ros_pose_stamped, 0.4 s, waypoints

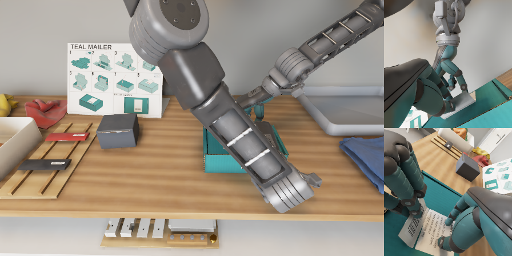R -35 -57 88, -1 -1 -100, 52 86 -1, 13, tips 15 26 125, 15 65 125, 6 44 74, -10 40 66. L -100 -33 101, 73 -24 -64, -61 21 -77, 0, tips 14 -39 125, 17 -52 126, 7 -45 64, -10 -43 57. Base. Camera -486 324 471, 76 -33 -55, -41 -91 -1
right_pose: {position: {x: -0.0345, y: -0.0573, z: 0.0879}, orientation: {x: -0.267, y: -0.964, z: 0.005, w: 0.001}}
right_gripper: {position: 0.0134}
right_thumb: {thumb_x: 0.0151, thumb_y: 0.0258, thumb_z: 0.1246}
right_index: {index_x: 0.0150, index_y: 0.0651, index_z: 0.1250}
right_middle: {middle_x: 0.0064, middle_y: 0.0435, middle_z: 0.0745}
right_ring: {ring_x: -0.0099, ring_y: 0.0401, ring_z: 0.0662}
left_pose: {position: {x: -0.1002, y: -0.0333, z: 0.1012}, orientation: {x: -0.527, y: 0.737, z: -0.343, w: 0.248}}
left_gripper: {position: 0.0000}
left_thumb: {thumb_x: 0.0144, thumb_y: -0.0389, thumb_z: 0.1248}
left_index: {index_x: 0.0166, index_y: -0.0520, index_z: 0.1255}
left_middle: {middle_x: 0.0065, middle_y: -0.0449, middle_z: 0.0643}
left_ring: {ring_x: -0.0099, ring_y: -0.0429, ring_z: 0.0568}
base: {forward: 0.0000, left: 0.0000, turn_left: 0.000}

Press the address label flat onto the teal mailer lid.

right_pose: {position: {x: -0.0406, y: -0.0590, z: 0.0799}, orientation: {x: -0.263, y: -0.965, z: 0.013, w: 0.004}}
right_gripper: {position: 0.0176}
right_thumb: {thumb_x: 0.0152, thumb_y: 0.0262, thumb_z: 0.1238}
right_index: {index_x: 0.0149, index_y: 0.0729, index_z: 0.1262}
right_middle: {middle_x: 0.0063, middle_y: 0.0436, middle_z: 0.0740}
right_ring: {ring_x: -0.0099, ring_y: 0.0402, ring_z: 0.0655}
left_pose: {position: {x: -0.1019, y: -0.0326, z: 0.1019}, orientation: {x: -0.527, y: 0.737, z: -0.343, w: 0.248}}
left_gripper: {position: 0.0178}
left_thumb: {thumb_x: 0.0155, thumb_y: -0.0218, thumb_z: 0.1238}
left_index: {index_x: 0.0152, index_y: -0.0659, index_z: 0.1254}
left_middle: {middle_x: 0.0065, middle_y: -0.0444, middle_z: 0.0683}
left_ring: {ring_x: -0.0099, ring_y: -0.0416, ring_z: 0.0622}
